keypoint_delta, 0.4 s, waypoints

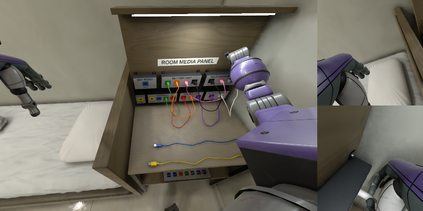R 470 383 572, -3 98 20, 99 0 13, 0, tips 17 35 106, 20 56 109, 7 45 62, -10 44 56. L -320 188 216, 0 100 0, 45 0 -89, 96, tips 15 12 123, 21 -106 124, 4 -106 125, -13 -107 122. Base. Head -27 46. Camera 1376, 0 72 70, 100 0 0

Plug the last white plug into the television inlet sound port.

R499501501494500498507500500t500494500i498507499m500499502r500499502 L500500500 B500500500
